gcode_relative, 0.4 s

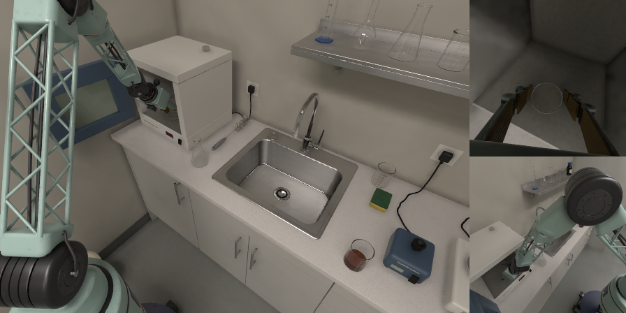R 833 477 125, 62 17 -77, 27 -96 0, 86. Camera 104 -490 856, 59 44 -67, 60 -80 1

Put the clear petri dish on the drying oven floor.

G91 G1 X1.2 Y-0.1 Z-1.9 A0.0 B0.0 C0.0 S76.5
